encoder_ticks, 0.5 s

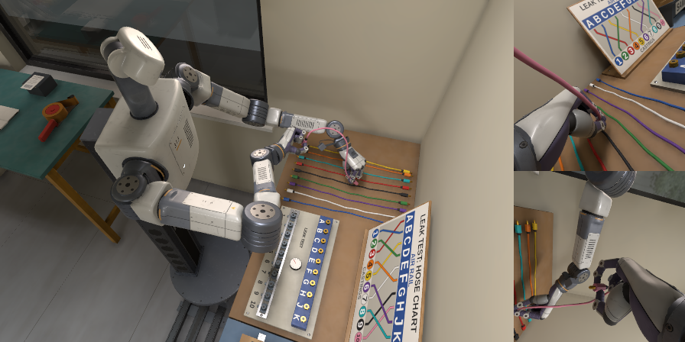R joints 90 12 -116 112 164 48 -135, 506 167 267, 88 27 -40, -20 96 19, 0, tips 16 37 104, 28 56 108, 6 46 62, -10 44 56, -22 42 51. L joints 39 20 -26 53 74 -51 -46, 688 169 42, 7 -31 -95, -76 60 -25, 0, tips 13 -39 125, 18 -48 125, 7 -44 66, -10 -42 58, -22 -41 53. Torso joints 850. Base. Camera 506 -632 1203, -15 57 -81, 99 14 -8
3070,2180,733,3322,3913,2592,513,0,16,37,104,28,56,108,6,46,62,-10,44,56,-22,42,51,2493,2272,1757,2652,2894,1467,1525,0,13,-39,125,18,-48,125,7,-44,66,-10,-42,58,-22,-41,53,850,0,0,2048

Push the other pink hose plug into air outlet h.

3081,2172,725,3319,3908,2593,536,0,22,48,98,20,47,103,6,46,61,-10,44,56,-21,42,51,2490,2270,1756,2649,2893,1473,1520,0,15,-47,122,18,-42,123,7,-44,66,-11,-42,58,-21,-41,53,849,0,0,2048
